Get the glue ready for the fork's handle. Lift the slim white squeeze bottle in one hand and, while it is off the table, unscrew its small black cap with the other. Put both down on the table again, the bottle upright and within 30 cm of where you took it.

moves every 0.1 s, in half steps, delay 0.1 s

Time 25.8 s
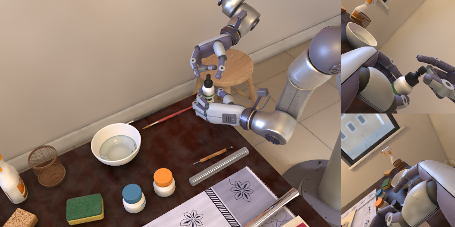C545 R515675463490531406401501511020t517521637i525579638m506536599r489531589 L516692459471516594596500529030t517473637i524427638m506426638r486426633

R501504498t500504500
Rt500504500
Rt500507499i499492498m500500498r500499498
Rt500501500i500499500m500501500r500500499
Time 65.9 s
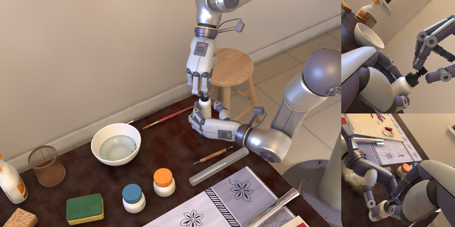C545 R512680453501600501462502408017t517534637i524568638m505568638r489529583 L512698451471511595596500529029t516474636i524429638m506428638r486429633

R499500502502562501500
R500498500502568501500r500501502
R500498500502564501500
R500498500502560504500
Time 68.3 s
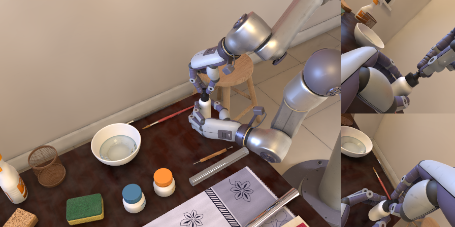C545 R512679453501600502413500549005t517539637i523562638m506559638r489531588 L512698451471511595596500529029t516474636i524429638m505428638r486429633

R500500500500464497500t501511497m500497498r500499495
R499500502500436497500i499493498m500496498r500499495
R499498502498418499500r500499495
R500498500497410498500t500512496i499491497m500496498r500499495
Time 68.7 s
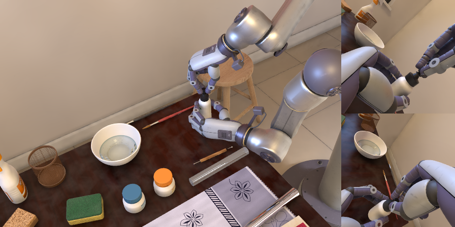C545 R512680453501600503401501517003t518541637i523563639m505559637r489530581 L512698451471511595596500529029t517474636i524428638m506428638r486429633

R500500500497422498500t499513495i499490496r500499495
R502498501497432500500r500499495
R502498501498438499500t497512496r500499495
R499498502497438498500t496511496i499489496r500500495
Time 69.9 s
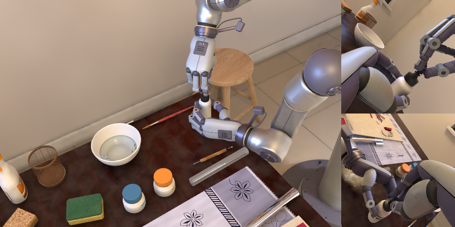C545 R512679453501600501462502407000t515543636i524565639m505555636r489528570 L512698451471510595596500529029t517474636i524429638m505428638r486429633

Rt500508498i499487496 L500502500500500500500
Rt501509497i499486495m500502501
Rt501510497i499485495
hold
Ri499487495
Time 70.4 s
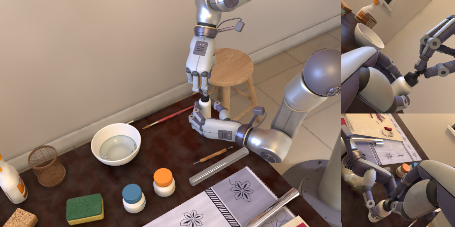C545 R512679453501600502462502408001t515543636i524565639m505556636r489528570 L512698451471510595596500529029t517474636i524429638m505428638r486429633

hold
hold
hold
Lt499468490i499518494r500505498
hold
Rt502510497i499485495m500503501
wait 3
R500500500t501506498i499488496m500504502
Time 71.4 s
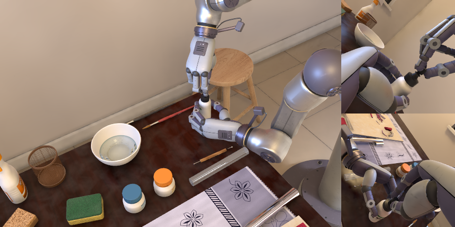C545 R512679453501600502462502408001t516543636i524565639m506557636r489528570 L512698451471510595596500529029t516474637i524429638m505428638r486428633

R500502500m500503502
R500504500i499487496
R500504500i499488496
R500506500
Rt502509497m500500499 L500498500
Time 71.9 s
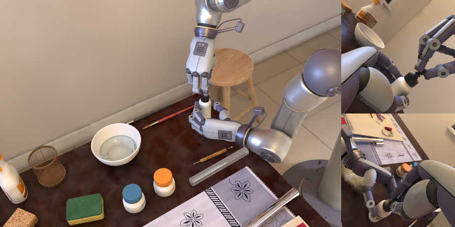C545 R512680453501600502462502408004t516541637i523563639m506559638r489528570 L512698451471510595596500529029t516474637i524429638m505428638r486428633

R500506500
Rt502511497m500499500
Rt502512497i499488496m500499500
Rt502512496i499488495
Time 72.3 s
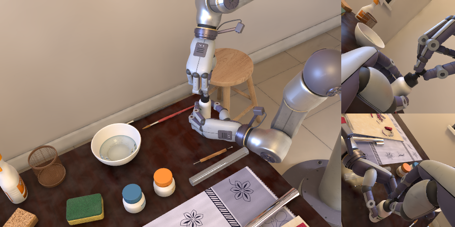C545 R512680453501600501462502408003t516541637i523563639m506559638r489528570 L512698451471511595596500529029t515474636i524429638m506427638r486427633

Lt502468489m500508497r500505498
Rt502512496
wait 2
Rt503515495i499486495m500498499
Rt504524491i498482493m500493497r500500501
Rt504527489i498480492m500492496
Ri498479491r501500500
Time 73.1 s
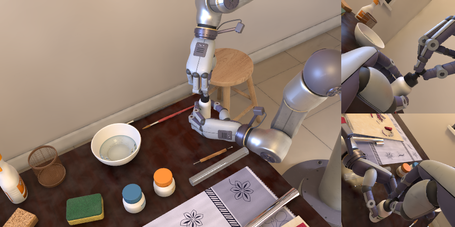C545 R512680453501600501462502407001t516543636i523563639m505557637r489528571 L512698451471510595596500529029t515474636i524428638m506427638r486427633

R500502500t504526489i498477490
R500500500m500498499
R500498500
R499496502 Lt503468490m500509497r499505498
hold
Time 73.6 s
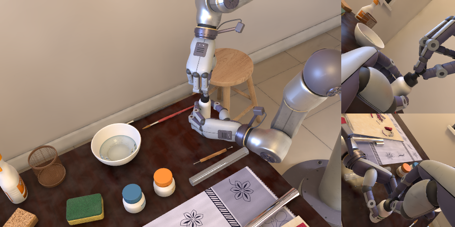C545 R512680453501600501462502407000t516544636i524564639m505554635r489528571 L512698451471510595596500529029t515473636i524428638m506427638r486427633

R500498500
Lr499504499
hold
Rt505525489i498476489m500499500
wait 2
R500496500
R500492500
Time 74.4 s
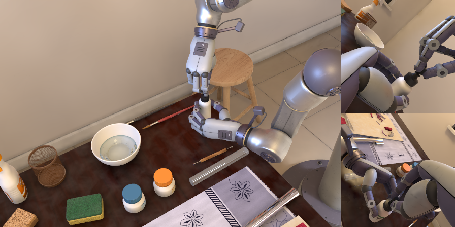C545 R512680453501600502462502408000t516544636i524564639m506555636r489528571 L512698451471510595596500529029t516474637i524428638m506427638r486427633

R500490500
R500490500
R501488498
R501488498
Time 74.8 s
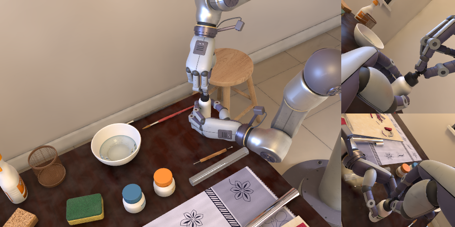C545 R512679453501600502462502408000t516544636i524564639m506555637r489528571 L512697451471510595596501529029t517474637i524428638m506427638r486428632

R500488500
R500490500
hold
Rt506525489i498474489 Lt501468489i499519493r499503499
hold
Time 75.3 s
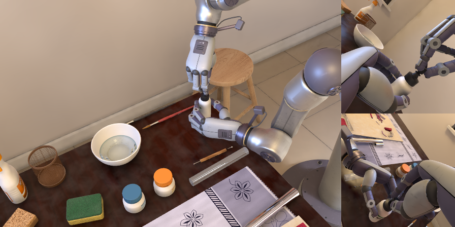C545 R512678453501600502462502408000t517544636i524565639m506555637r489528571 L512697451471510595596501529029t517474637i524429638m506428638r486428632

hold
R500498500
R500502500
R500506500
R503508500t503519493i498480492m500500499
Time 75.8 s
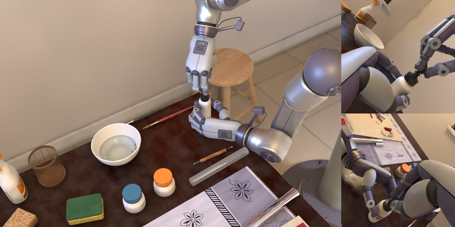C545 R512679453501600502462502408000t517544636i524565639m505555636r489528571 L512697451471510595596501529029t517474637i524428638m506428638r486428632

R503508500t501506498i499493498m500501500 Lt500468489i499519493r499502500
R500504500500504500500t500499500i500501500
R499504502500532500500t500499500i500502500m500501501
R500504503503560500500t500499500i500502500m500502501 Lm500510496r499504499
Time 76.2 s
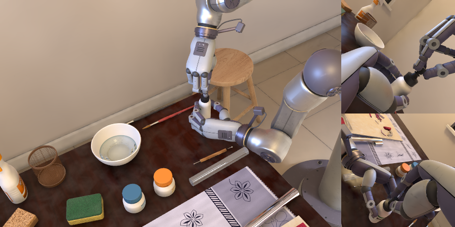C545 R512680453501600501457502410002t517542637i524566640m506555636r489528571 L512698451471510595596500529029t516473636i524428638m506427638r486427633

R502502501502566501500t500498499i500502499m500503500
R500502500500562503500t500494500i500504499m500508500r500500503
R500500500502562504500t500491500i500503498m500510500r500501509
R500500497503560502500t500494501i500501499m500509501r500501510
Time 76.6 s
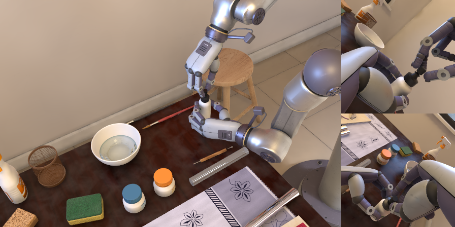C545 R512680453501600501420502440010t517538636i524570639m505561637r489528572 L512698451471510595596500529029t516473636i524428638m505427638r486427633

R500500497502562501500t500498500i500499499r500502510
R498500499500564503500i500498500r500502509
R498500499500550503500t500501500
R498500499500524503500r500501504
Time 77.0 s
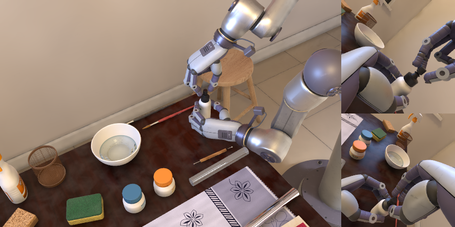C545 R512680453501600502402502481017t517534636i524569638m505568637r489530585 L512698451471510595596500529029t516473636i524428638m505427638r486427633

hold
Rm500501500r500500501
Rr500500501
R501500498t500502500i500498500m500499500
R502500497t501509498i500495499m500496499r500499498
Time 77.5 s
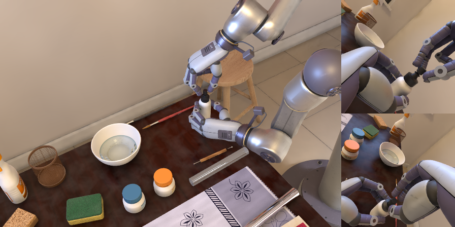C545 R512680453500600502401501487017t517535637i524569638m506568637r489530588 L512698451471510595596500529029t516473636i524428638m506427638r486427633

R504502495t500504500i500495500m500496500r500500501
Rt500503500i500495500m500496500r500500501 Lt503468490i499519494r499504499
Rt500497501i500501500m500497501
Rm500496501
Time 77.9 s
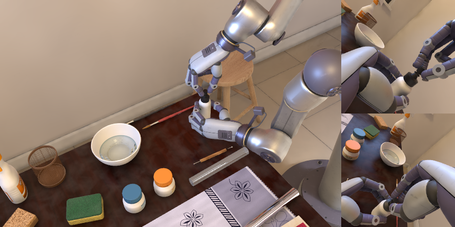C545 R512680452500600502401501487009t517538637i524564638m505564637r489530588 L512698451471510595596500529029t516473636i524428638m505427638r486427633

Rm500496500
Rm500495500
Rt500505499i500499500m500498499r500500499
Rt501515495i499494498m500494497r500499496
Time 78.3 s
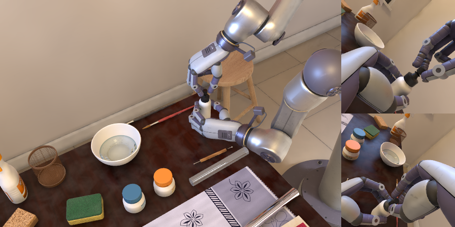C545 R512680452500600502401501487010t517536637i524566638m506559638r489530588 L512698451471510595596500529029t516474637i524428638m505427638r486427633

Rt502524491i499489496m500490494r500498495
Rt502518494i499491497m500492496r500499495
R498498499502484501500t502514495m500495497r500499495
R500498500500456500500i499490497m500499500r500499495
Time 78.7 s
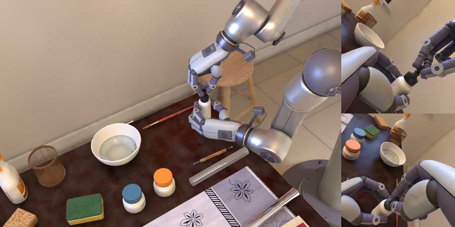C545 R512680452500600502401501485000t517543635i524565637m506553635r489529583 L512698451471510595596500529029t517473637i524428638m506427638r486428633

R500500500498440499500t502513495i499488496r500499495
R499500502498438499500t502516494i499486495r500499495
R500500500500440497500t501518493i499484494m500499500r500499495 Li499520493r499503499
R501498498498452499500t501520492i499483494r500499495 Li499520493r499503500
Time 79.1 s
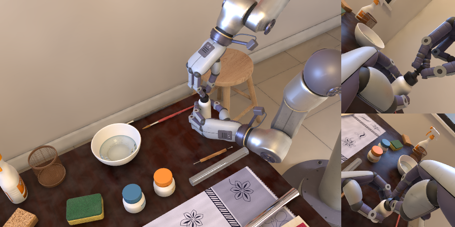C545 R512680452500600502416501445000t519545635i524566638m506551634r489528577 L512698451471510595596500529029t517473637i524428638m505427638r486428633

R501498498500474500500t500519492i499483493r500500495 Li499520493r499502500
Rt499519492i498481493 Lt500469489i499520493r499502500
R501500498t498517493i499482493m500501501r500501497 Li499520493r499503499
Rt498518493i498481493
Rt499510496i499490496r500500499
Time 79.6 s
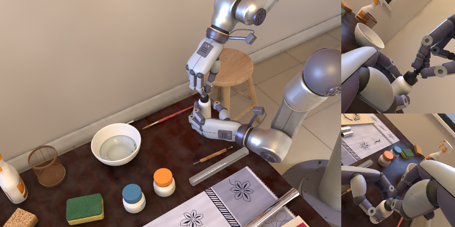C545 R512680452500600502426501432000t519546635i524566638m506550634r489528571 L512698451471510595596500529029t518473637i524428638m505427638r486428633

Rt500501500i500499500m500501500r500500501
Rt500499500i500501500
Rt500499500i500501500m500502500
Rt500498499i500502499m500503500
Rt500498499i500502499m500504500
Rt498490500i501508499m500517503r500500506
Rt497488501i501506500m500523504r500501510
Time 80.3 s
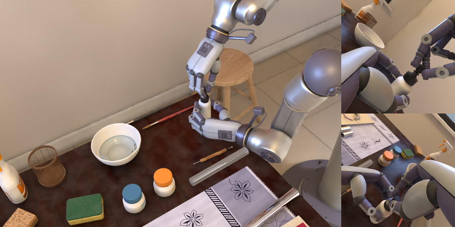C545 R512680452500600502426501432001t520542635i524569638m506551633r489528571 L512698451471510595596500529029t517473637i524428638m505427638r486428633

Rt497491501i500503500m500524504r500502510
Rt498496501i500498500m500512502r500502510
R500494500500494500500t499494501i500502500m500505501r500502507
R500484497498484499500t500492501i501506501m500503501r500501505
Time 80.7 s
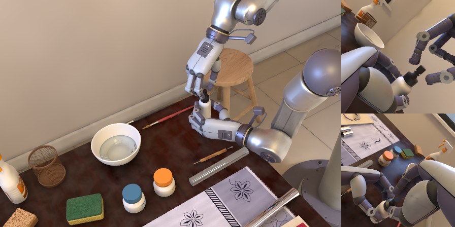C545 R512680452500600502426501432027t517532636i525574638m505577637r489529583 L512698451471510595596500529029t516473637i524428638m505427638r486428633

R498474499498474499500i500505500r500501503
R499470502500468500500t500491500i501508500m500507500
R500472503500464500500t500497500i500502500m500502500
R502480504500462497500t500493500i501507500m500506500
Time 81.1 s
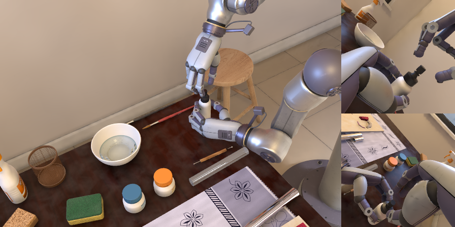C545 R512675452499600502439501420040t517524637i525580638m506580638r489531588 L512698451471510595596500529029t516473637i524428638m505427638r486428633

R502486504500470497500t500489500i501510500m500510500 Lt500468489i499519493r499503499
R502494501500484500500t500487500i501512500m500512500
R502498501500496500500m500509500
Lt502468489i499519493m500511495r499503499
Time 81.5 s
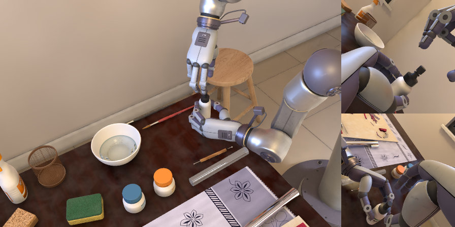C545 R513672452500600502458501409061t516513637i526590638m505591638r489531588 L512698451471510595596500529029t515473636i524428638m505427638r486427633

Li499519493r499503499
Ri500502500 Li499519494r499503499
Rt500496500i501506501m500489498 Li499518494m500511496r499503499
Rt500489500i501513501m500472491 Li499518494r499503500
